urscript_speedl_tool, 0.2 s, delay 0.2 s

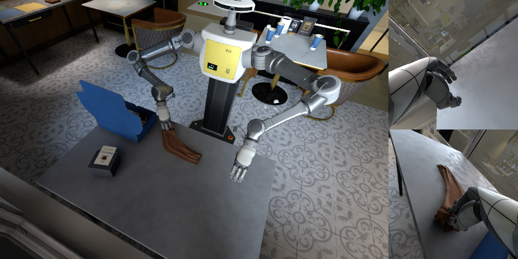R -111 918 804, 7 100 1, 23 -1 -97, 0, tips 17 40 134, 29 54 136, 6 59 136, -12 53 131. L 240 783 416, -8 98 -19, 41 21 89, 45, tips 14 -20 134, 25 -81 135, 7 -82 135, -11 -82 131. Base. Camera 947, 5 76 65, 100 -6 0

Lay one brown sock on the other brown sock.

speedl(in_tool([0.005, 0.111, -0.045, 0.50, -0.01, 0.00]), a=5) # right
rq_move(255) # right
set_thumb([0.000, 0.000, 0.000]) # right
set_index([0.000, 0.000, 0.000]) # right
set_middle([0.000, 0.000, 0.000]) # right
set_ring([0.000, 0.000, 0.000]) # right
speedl(in_tool([-0.002, 0.001, 0.000, 0.00, 0.00, 0.00]), a=5) # left
rq_move(142) # left
set_thumb([0.000, 0.000, 0.000]) # left
set_index([0.000, 0.000, 0.000]) # left
set_middle([0.000, 0.000, 0.000]) # left
set_ring([0.000, 0.000, 0.000]) # left
set_base([0.000, 0.000, 0.00])
